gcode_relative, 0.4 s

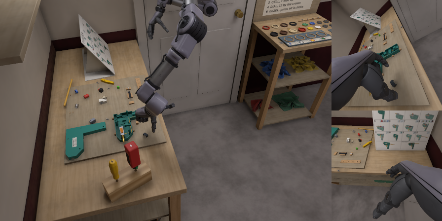R 222 -64 1049, -37 43 -82, 92 6 -39, 96, tips 15 -12 123, 26 105 124, 5 106 125, -16 106 122, -40 102 103. L 193 644 944, 4 8 -100, -63 78 3, 50, tips 15 -2 124, 24 -91 126, 5 -44 74, -11 -40 66, -27 -38 59. Base. Camera -9 1506 1846, 10 -73 -68, -99 -10 -4

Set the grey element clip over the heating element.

T2 G91 G1 X14.3 Y11.3 Z-17.6 A-4.9 B2.4 C24.0 S25.7
T2 M100 (thumb) 0.0 -13.8 0.0
T2 M100 (index) -1.2 13.7 0.0
